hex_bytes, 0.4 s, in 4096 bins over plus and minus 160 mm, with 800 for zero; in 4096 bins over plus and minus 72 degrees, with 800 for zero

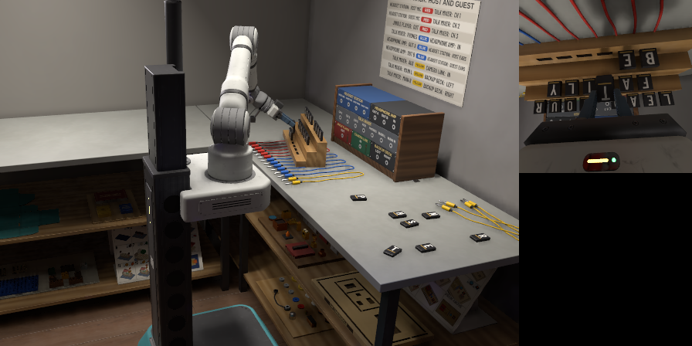R 159 676 2256, 82 57 6, -8 1 100, 31. Base. Camera 796, 1 38 93, 100 -3 0

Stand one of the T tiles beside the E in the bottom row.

8E080D8B67FE7FD80BCD9800800800
